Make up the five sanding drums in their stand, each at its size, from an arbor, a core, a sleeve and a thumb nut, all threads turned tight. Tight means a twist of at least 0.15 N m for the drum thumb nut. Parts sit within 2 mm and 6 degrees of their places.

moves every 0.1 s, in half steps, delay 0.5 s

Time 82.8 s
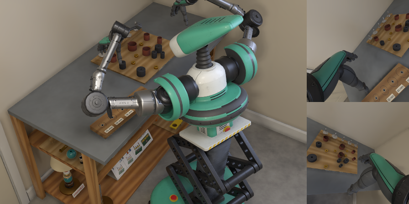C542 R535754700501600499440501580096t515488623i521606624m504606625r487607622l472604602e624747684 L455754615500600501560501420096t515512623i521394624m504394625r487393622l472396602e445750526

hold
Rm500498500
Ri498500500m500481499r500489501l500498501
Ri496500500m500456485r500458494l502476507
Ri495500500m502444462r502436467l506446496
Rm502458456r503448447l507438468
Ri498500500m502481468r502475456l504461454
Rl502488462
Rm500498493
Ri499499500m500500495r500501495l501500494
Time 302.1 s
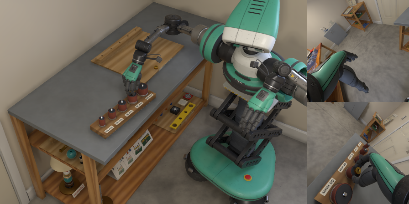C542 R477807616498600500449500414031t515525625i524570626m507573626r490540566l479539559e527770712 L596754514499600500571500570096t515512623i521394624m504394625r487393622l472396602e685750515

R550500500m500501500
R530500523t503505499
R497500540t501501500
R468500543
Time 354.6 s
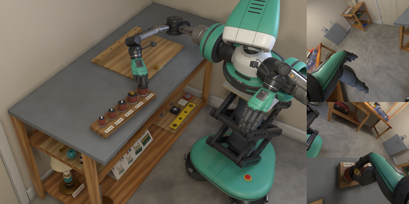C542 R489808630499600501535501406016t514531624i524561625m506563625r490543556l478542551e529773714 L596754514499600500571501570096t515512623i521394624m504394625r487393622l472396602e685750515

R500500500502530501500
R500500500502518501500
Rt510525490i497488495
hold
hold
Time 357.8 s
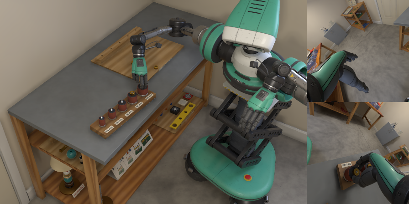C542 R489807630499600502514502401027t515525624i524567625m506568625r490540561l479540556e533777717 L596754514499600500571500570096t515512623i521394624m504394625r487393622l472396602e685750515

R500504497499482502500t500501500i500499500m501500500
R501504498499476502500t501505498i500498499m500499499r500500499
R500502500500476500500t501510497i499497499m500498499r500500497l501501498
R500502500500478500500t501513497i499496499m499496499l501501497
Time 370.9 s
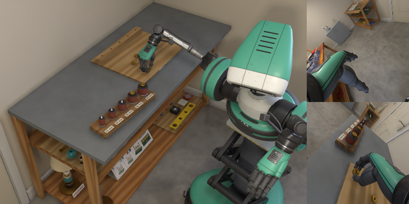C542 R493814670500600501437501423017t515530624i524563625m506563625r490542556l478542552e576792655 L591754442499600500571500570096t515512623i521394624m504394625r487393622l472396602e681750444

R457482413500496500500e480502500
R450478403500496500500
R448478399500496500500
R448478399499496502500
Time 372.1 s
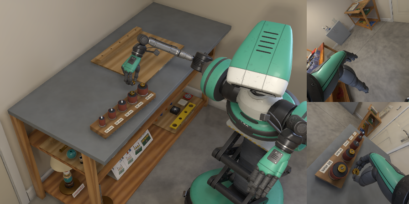C542 R474807631500600501441501419017t515530624i524563625m506563625r490543556l478542551e562791654 L592754442499600500571501570096t515512623i521394624m504394625r487393622l472396602e681750444

R448478402499496502500
R450480400500496500500
R448478399499496502500
R450484403499496502500
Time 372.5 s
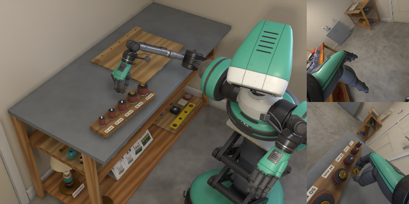C542 R463803610499600501444500417017t515530624i524563625m506563625r490543556l478542551e549786653 L592754442499600500571501570096t515512623i521394624m504394625r487393622l472396602e681750444

R454494411499496502500
R464510431
R479530462499498502500
R491534488
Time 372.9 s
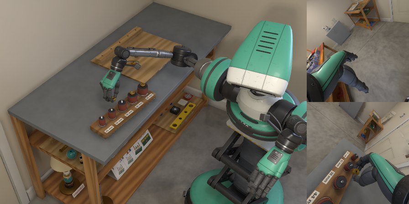C542 R453799589500600501446500416017t515530624i524563625m506563625r490543556l478542551e534777648 L592754442499600500571501570096t515512623i521394624m504394625r487393622l472396602e681750444

R498518499
hold
hold
hold
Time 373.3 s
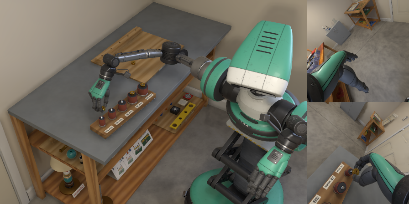C542 R444798571500600500449500414017t515530624i524563625m506563625r490543556l478542551e521767640 L591754442499600500571501570096t515512623i521394624m504394625r487393622l472396602e681750444

hold
hold
hold
R499510502502500501500
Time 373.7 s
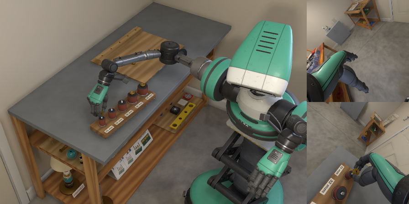C542 R443802569499600500449500414017t515530624i524563625m506563625r490543556l478542551e521766640 L591754442499600500571501570096t515512623i521394624m504394625r487393622l472396602e681750444

R499518504502500504500
R500520503
R499514502
R499512502
R500510500500502500500
R500508500500512500500
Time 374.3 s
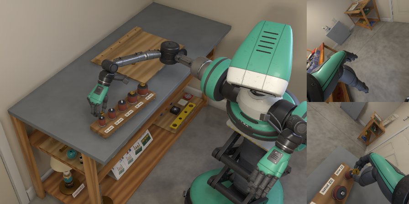C542 R443804569499600501449500414017t515530624i524563625m506563625r490543556l478542551e521766640 L592754442499600500571500570096t515512623i521394624m504394625r487393622l472396602e681750444

R500506500500526500500
R499504502498534499500
R499504502498536499500e508500509
R499504502500536500500
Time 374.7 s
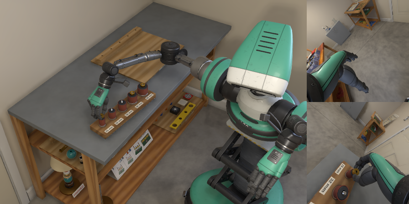C542 R442807570498600501449499414017t515530624i524563625m506562625r490543556l478542551e521767640 L592754442499600500571500570096t515512623i521394624m504394625r487393622l472396602e681750444

R500504500500538500500
R499504502500538500500
R499504502500536500500
R499504502500534500500
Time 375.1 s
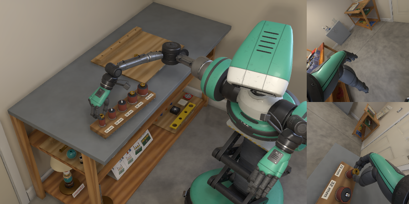C542 R443807570498600500435499424017t515530624i524562625m506562625r490543556l478542551e523768641 L592754442499600500571501570096t515512623i521394624m504394625r487393622l472396602e681750444

R499504502500530500500
R500504500500520500500
hold
hold
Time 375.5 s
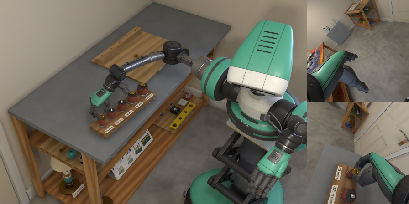C542 R443807570498600501417498444017t515530624i524562625m506562625r490543556l478542551e524768642 L592754442499600500571500570096t515512623i521394624m504394625r487393622l472396602e681750444

hold
hold
hold
Rt503513497i498492498l500500499
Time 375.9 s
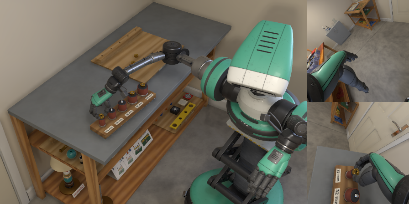C542 R443807569497600501409498459017t515530624i524562625m506562625r490543556l478542551e524768642 L592754442499600500571501570096t515512623i521394624m504394625r487393622l472396602e681749444

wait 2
R499500502500500497500t501507498i499496499m500497499
R500496500501500496500t499500500i501500500m500501500l500500501
R500496500t500499500i500501500
R499496504t500499500i500502500m500502500
R490498523t500499500i500502500m500502500
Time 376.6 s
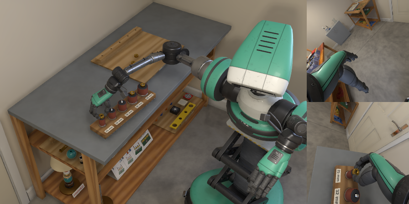C542 R443807569497600501409498459017t516530624i523562625m506562625r490543556l478542551e524768642 L592754442499600500571501570096t515512623i521394624m504394625r487393622l472396602e681749444

R482498534t500498500i500503500m500503500
R480500510t500498499i500502499
R485500474t500499500m500502500r500499501l501500501
R505500449t500499500i500502500m500502500r500500503
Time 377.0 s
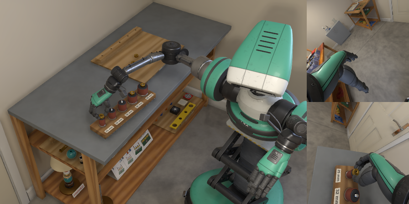C542 R443807569500600501409500459020t515528624i524563626m506563625r490543556l478542551e523768642 L591754442500600500571500570096t515512623i521394624m504394625r487393622l472396602e681750444

R525498449r500499504l501498503
R540500470t505503500l501498503
R540500500t506506500
R522500534t501502500r500500503l501499503
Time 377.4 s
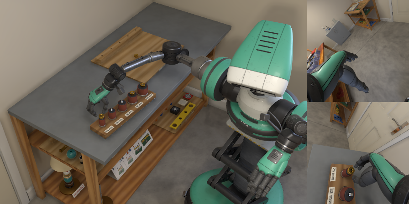C542 R439806572500600501409500459025t515526624i524566625m506566625r490543556l478542551e523768642 L592754442499600500571501570096t515512623i521394624m504394625r487393622l472396602e681749444

R498500553r500500502
R473502550t499499500r500500502l500500502
R461502533m499494499r500500502l500500502
R464500498m500498500
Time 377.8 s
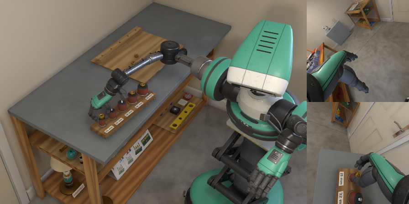C542 R444807565499600501409500459028t515525624i524568625m506568625r490542560l479540554e521766640 L592754442499600500571500570096t515512623i521394624m504394625r487393622l472396602e681749444

R478498466
R504498448r500499501l500500501
R525498449r500499501l500500501
R539498471
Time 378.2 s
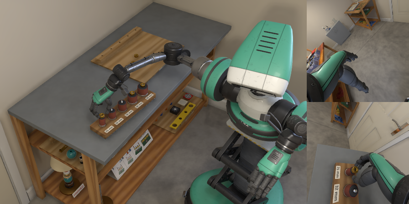C542 R443806573499600501409500459029t515526624i524570626m506569625r490542562l479539557e525770643 L592754442499600500571500570096t515512623i521394624m504394625r487393622l472396602e681749444

R539500501t505505500r500499501e518512519
R523502537
R499502554t500501500
R473500550r500500501
